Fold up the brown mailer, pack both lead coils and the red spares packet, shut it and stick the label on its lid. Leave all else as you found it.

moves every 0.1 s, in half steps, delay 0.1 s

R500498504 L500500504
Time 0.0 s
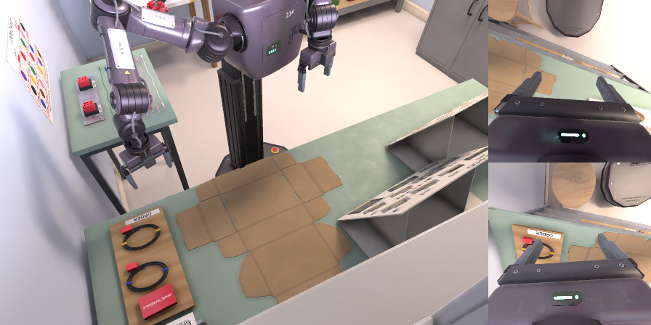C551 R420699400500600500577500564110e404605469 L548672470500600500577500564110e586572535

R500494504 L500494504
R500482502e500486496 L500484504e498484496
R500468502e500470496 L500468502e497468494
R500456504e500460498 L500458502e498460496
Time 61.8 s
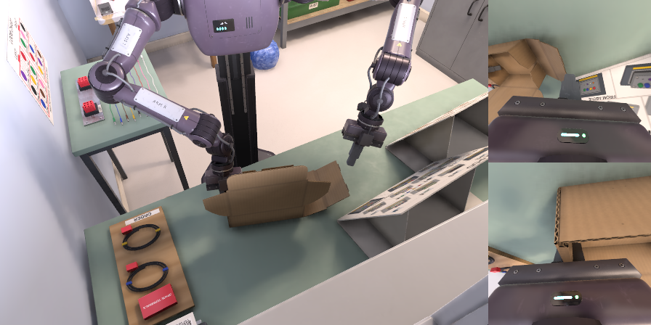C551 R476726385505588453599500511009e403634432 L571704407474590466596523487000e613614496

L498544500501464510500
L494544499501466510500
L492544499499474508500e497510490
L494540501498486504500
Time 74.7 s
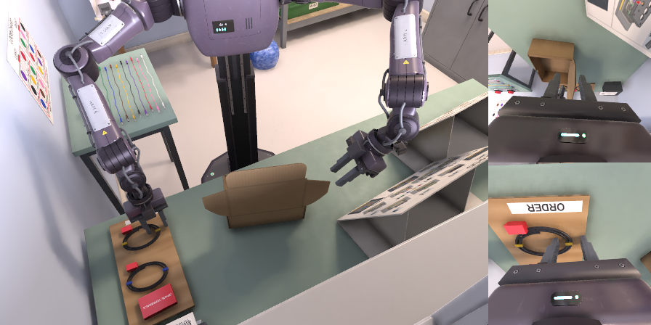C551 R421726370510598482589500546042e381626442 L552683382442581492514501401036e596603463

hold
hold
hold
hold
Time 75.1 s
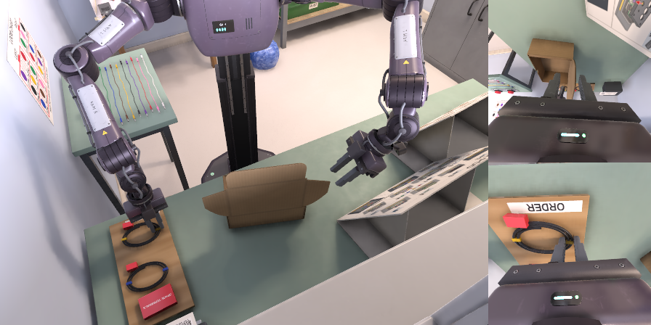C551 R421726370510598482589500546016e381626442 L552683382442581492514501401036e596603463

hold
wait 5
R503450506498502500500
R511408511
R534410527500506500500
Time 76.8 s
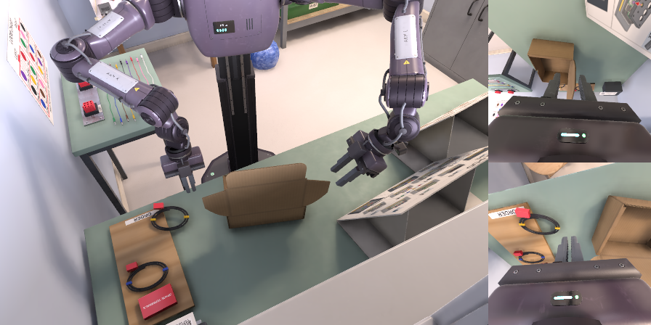C551 R450701388506598480595501531006e383619439 L552684382441581492514501401036e596603463

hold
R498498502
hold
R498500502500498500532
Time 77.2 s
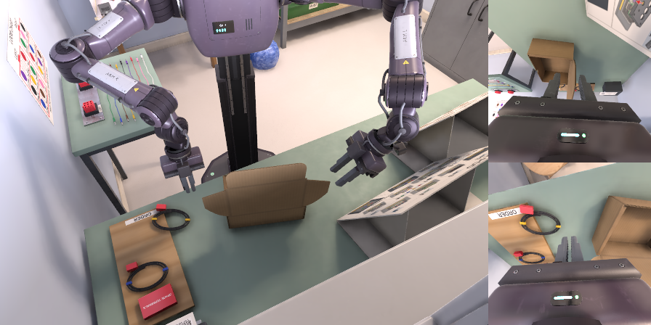C551 R450701388506598480595500531006e383619439 L552683382442581492514501401036e596603463

R488506501500484502500
R476512502502470504500
R470514503504466504500
R468514501504464504500
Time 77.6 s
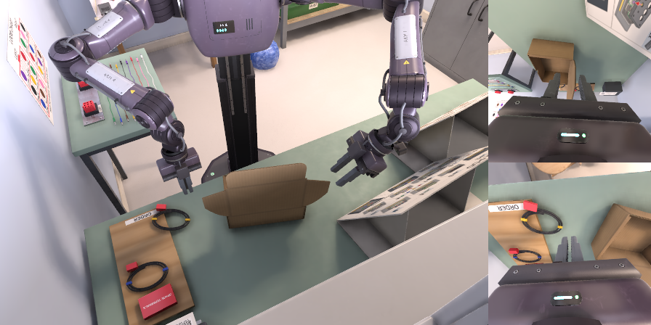C551 R445704387508598484586502551022e381619440 L552683382441581492514501401036e596603463

R472514500502464504500
R472516500502464504500
R472516502504464504500
R474516502505464506500
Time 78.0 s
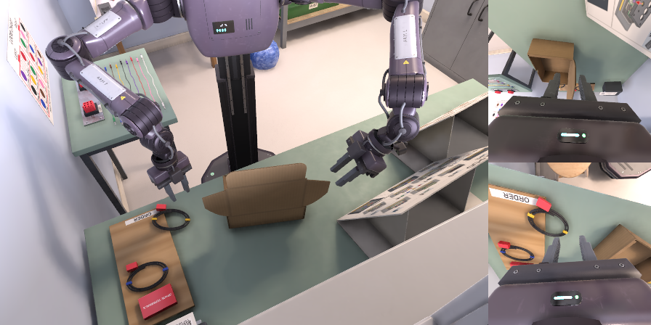C551 R440707387509599488571502571038e379619442 L552683382441581492514501401036e596603463

R474516500503464506500
R476518500502464504500
R478522502504464504500e507496493
R482524502502464504500
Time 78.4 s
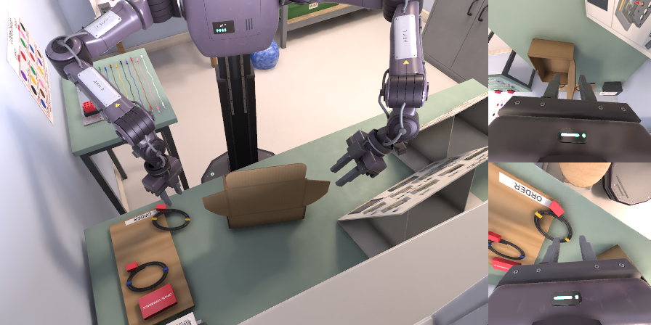C551 R434712387508599494548502588038e379619442 L552683382442581492514501401036e596603463

R488526501502464504500
R492528503504464504500
R494530503504464504500
R498528504502468504500
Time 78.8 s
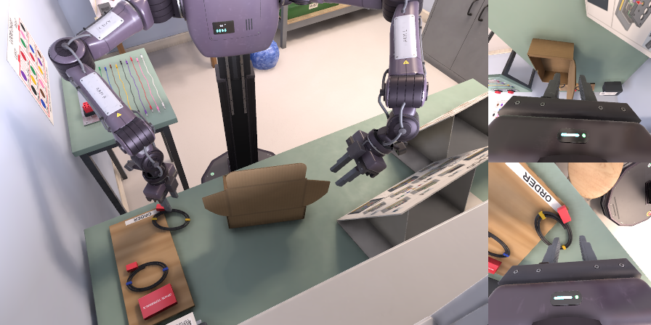C551 R432719387506600499519500598038e382620440 L552683382442581492514501401036e596603463

R500516504500480504500
hold
R498498502500500500500
hold
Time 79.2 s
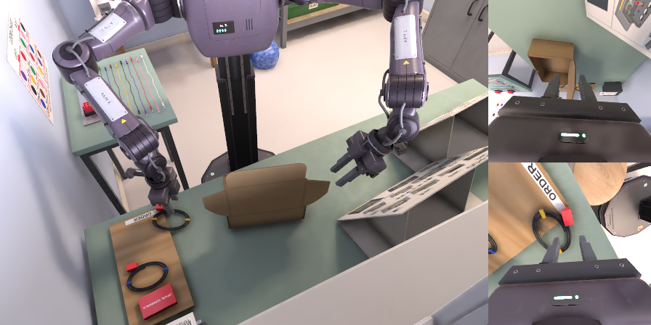C551 R432720387505600500513500599038e384621439 L552683382441581492514501401036e596603463

R498502502
R500520502
R502536502
R502536502
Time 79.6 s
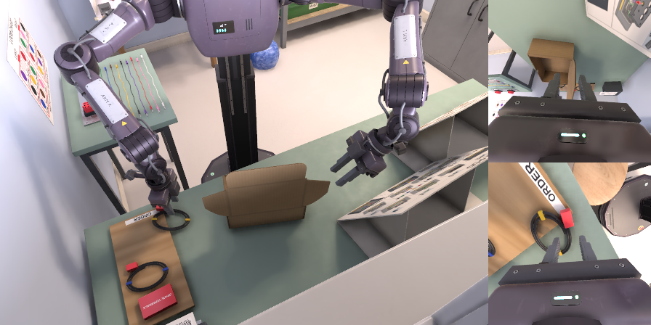C551 R432726387505600500513499599038e385623438 L552683382442581492514501401036e596603463

R500528502
hold
R498502502
hold
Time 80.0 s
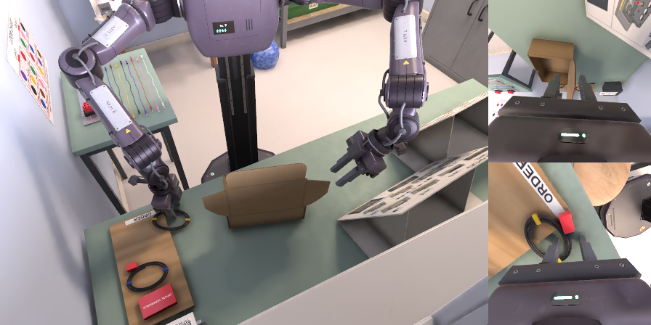C551 R432729387505600500513500599038e386625438 L552683382442581492514501401036e596603463

R500498502498500500469
hold
hold
hold
hold
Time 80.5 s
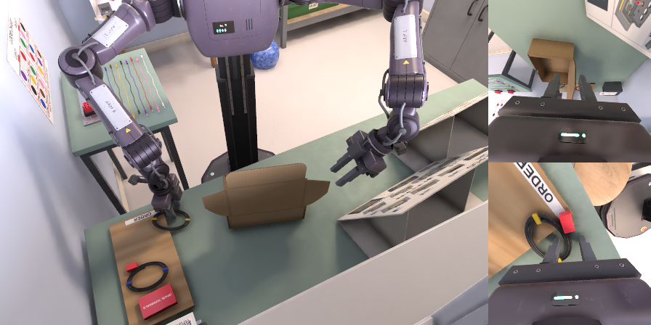C551 R432729387505600499513500599016e386625438 L552683382441581492514501401036e596603463

hold
hold
hold
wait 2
R500456504
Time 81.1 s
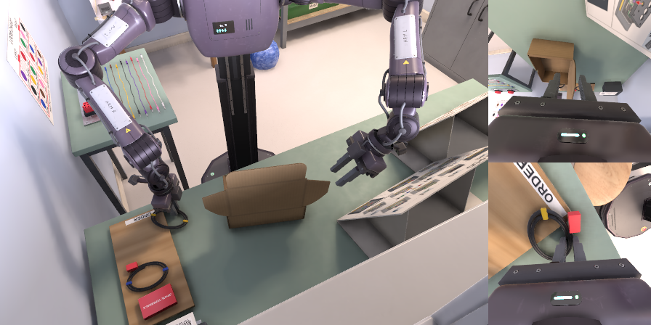C551 R432729387505600499513500599013e386625438 L552683382441581492514501401036e596603463

R503412508500500498500e484460503
R510400519502498496500
R519408534502496496500
R538422541500496496500
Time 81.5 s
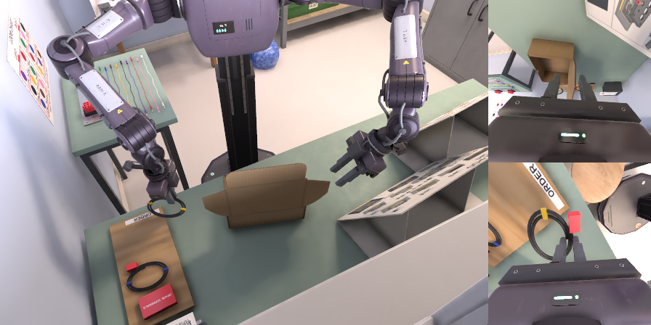C551 R435709391508600499511500599013e380616441 L552683382441581492514501401036e596603463

R560440539500494496500e509472489
R581466529501494494500e532474471
R596486518501496494500e549492462
R601496511499496494500e559506457
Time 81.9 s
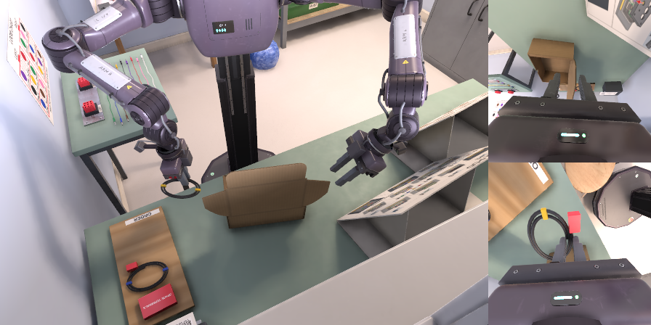C551 R451701397511599500508500600013e385612437 L552683382442581492514501401036e596603463

R599500510499494494500e563506458
R599498510499494494500
R597498512499496494500
R597498512499496494500
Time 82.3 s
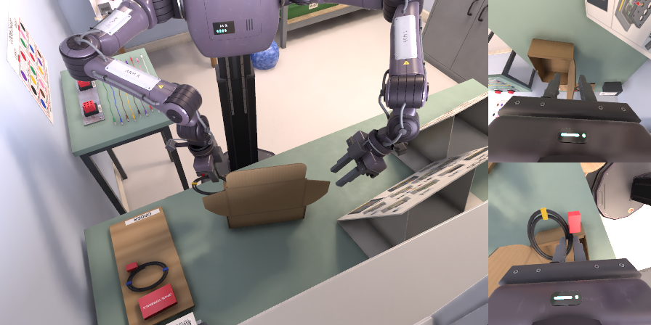C551 R474701399515599500504499600013e399613429 L552683382441581492514501401036e596604463

R597498510497496494500
R599498510497496494500
R599500510500496496500
R597502510e589504486
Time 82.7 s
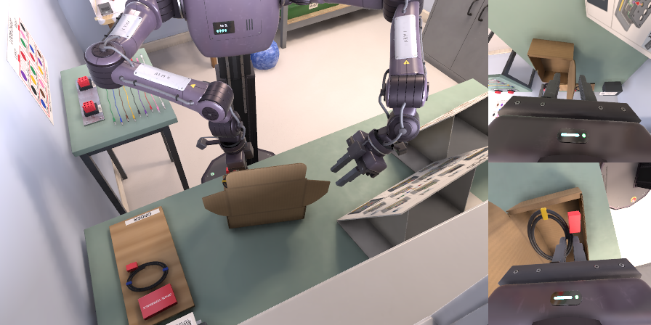C551 R496701400519598500501500600013e415616424 L552683382441581492514501401036e596604463

R591510510e590508492
R569540504
R542574498
R515590493
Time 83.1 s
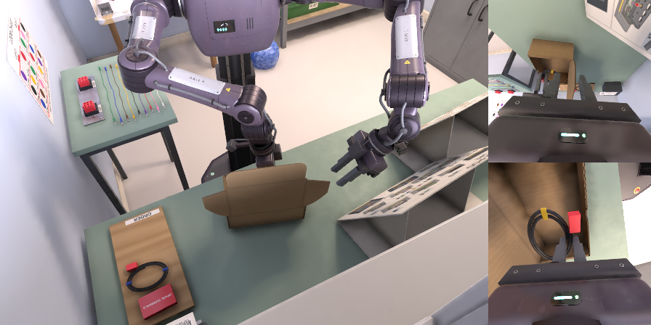C551 R513713401519598501500499600013e432621424 L553684382441581492514501401036e596603463

R501592490
R495572494
R496544500
R496524502
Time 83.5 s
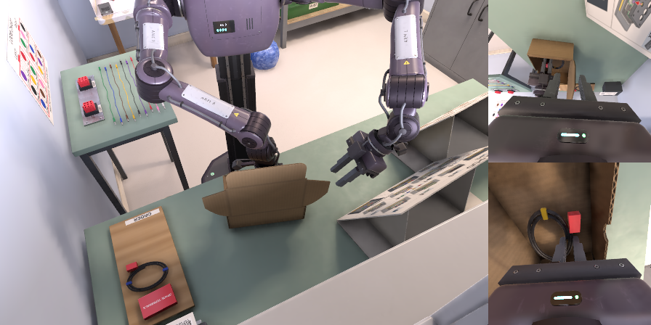C551 R513726399519598500500499600013e436629426 L552684382441581492514501401036e596603463

R496512502500500498517
R496506502
R496502502500500500500
R498498502
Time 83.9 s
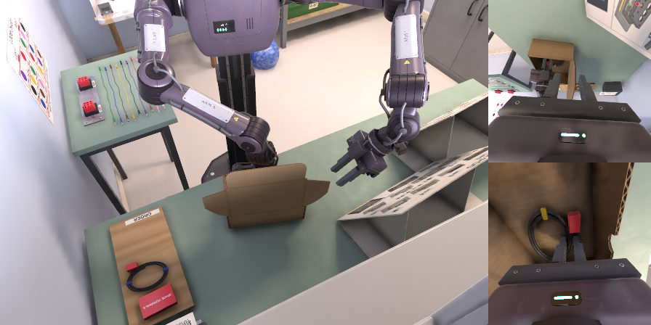C551 R513728400519598500500499600030e436631426 L552683382441581492514501401036e596603463

hold
hold
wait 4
R496498500
hold
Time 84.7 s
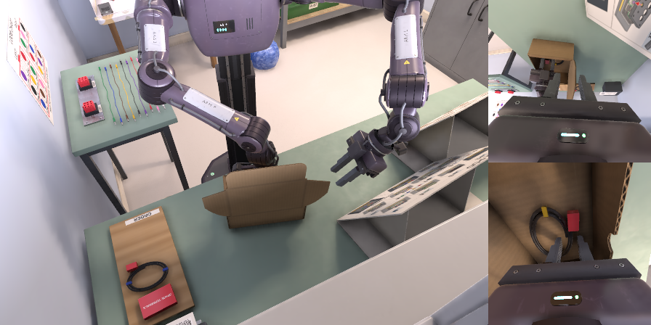C551 R513728399519598500500500600030e436630426 L552683382441581492514501401036e596603463

R496498502
hold
hold
R497452506 L519466508
R497408508 L541436514
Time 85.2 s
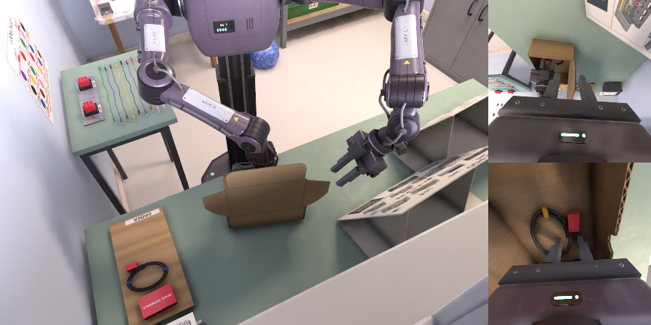C551 R513727400519598501500499600030e435629426 L553683382441581493514501401036e596602464

R493390509 L550424518
R483398512 L544432516
R455418508 L525456510
R424444505500500500508e428468500 L504486504
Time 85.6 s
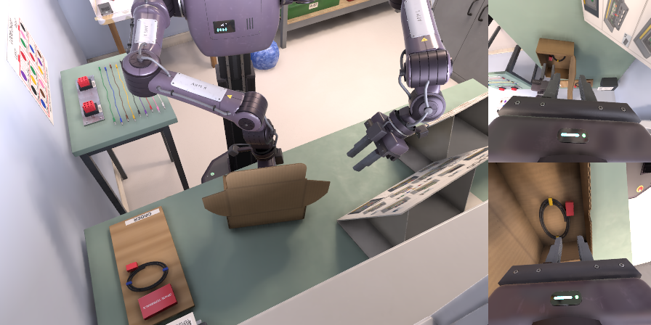C551 R510704401519598500500500600030e426619424 L564668385441581492514500401036e598595468

R404474502e420478505
R394496501500500502500
R392504503500500504500
R394506505500502504500
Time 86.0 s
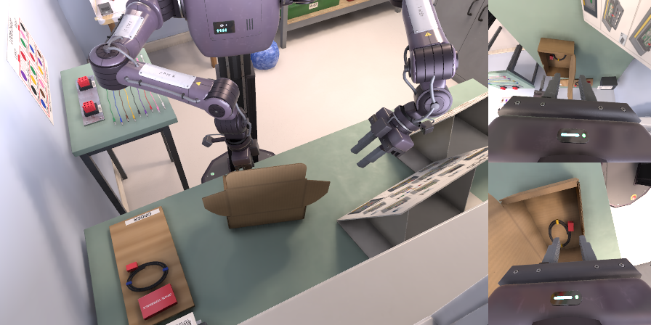C551 R489700401519598500501500600038e406616427 L563667384441581493514501401036e598595468

R394506505500502504500
R394506503500502504500
R394508501502502504500
R394508501502502504500e435490542
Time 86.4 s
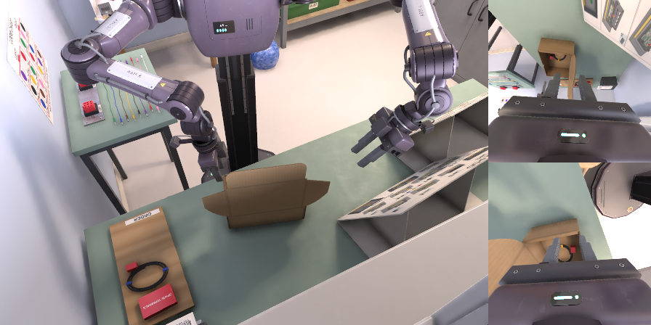C551 R463701401515599500502500600038e388616435 L564667385441581492514501401036e598595468

R394506501500502504500e443488541
R394504501
R394508503500502504500
R394508505501502506500
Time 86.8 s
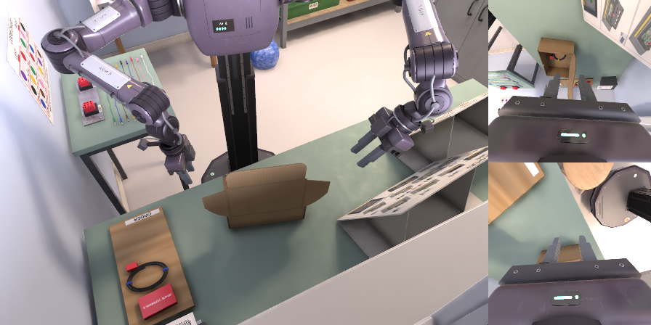C551 R439703401513599500504499600038e375614446 L563667385442581492514501401036e598595468

R394506503
R396506501498502504500
R396506501
R396506503500502504500
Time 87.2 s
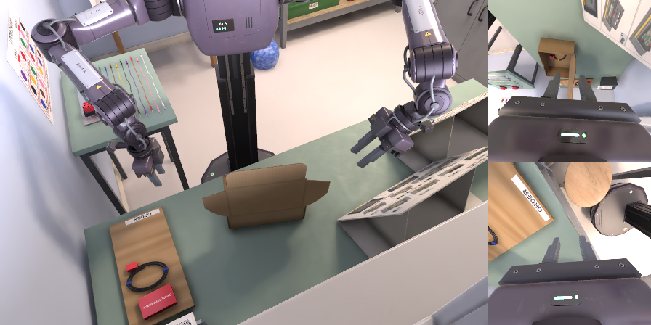C551 R418705401510599499505500600038e365613458 L563667385441581492514501401036e598595468

R394506503500502504500
R396506501500502504500
R396506501500502504500
R404504502500502504500
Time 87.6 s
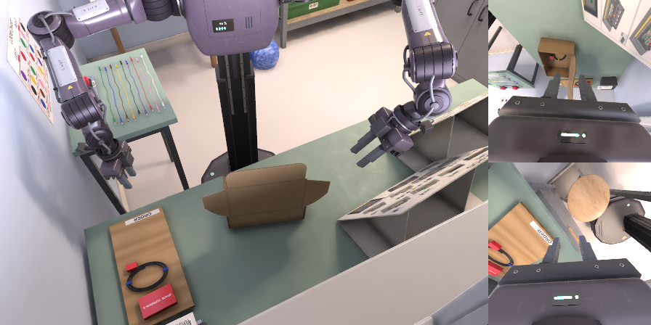C551 R395706401508600500506500600038e360613467 L563667385442581492514501401036e598595467

R442502503
hold
R502498502
hold
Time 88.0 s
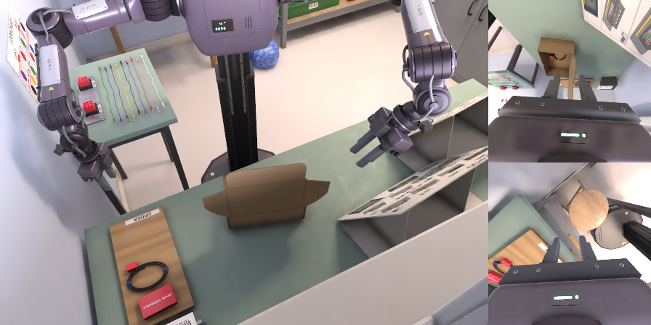C551 R384707401507600500507500600038e360613469 L563667385442581492514501401036e598595467

hold
hold
R502498502 L501498506
R504498502 L503498506
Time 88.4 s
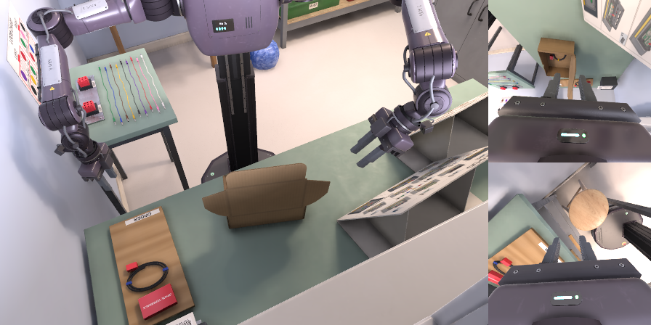C551 R384707401507600500507500600038e360613468 L563667385442581492514501401036e598595468

hold
L502498504
hold
hold
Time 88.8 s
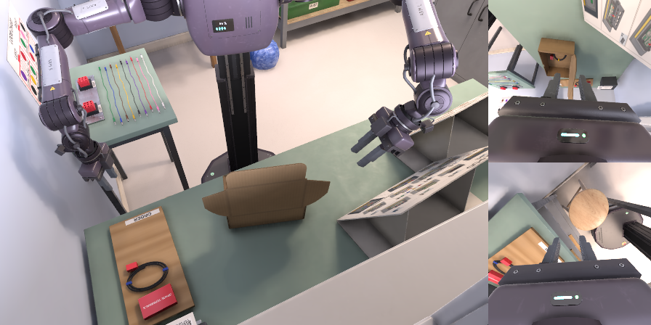C551 R385707401507600500507500600038e360613468 L564667385442581492514501401036e598595468

B500500503
B500500513
B501501528
B502502544
B502502556
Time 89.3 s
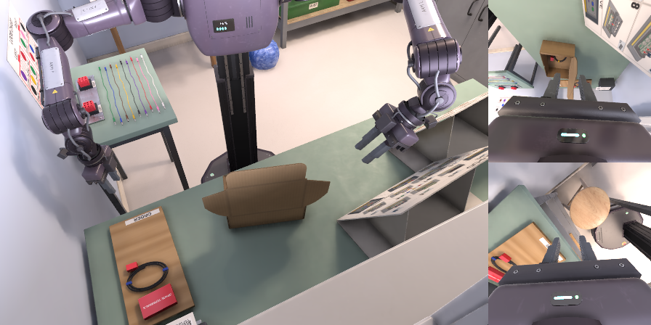C551 R392707396507600500501500600038e365613458 L571667390442581489520501402036e603595477

B502502563
B502502566
B501502563
R498498504 B501502557
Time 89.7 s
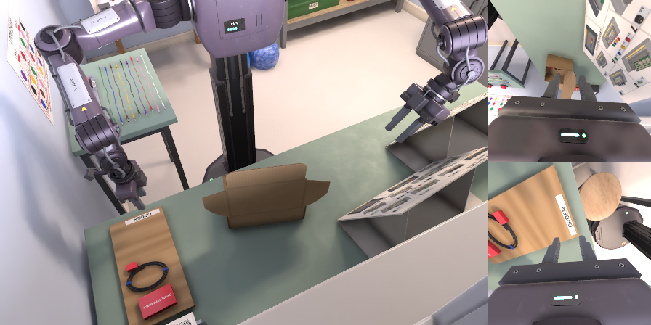C551 R424707378506600502479499598038e381613436 L600667412446581477541501409036e610595501

B501501546
B501501532
B501501515
hold
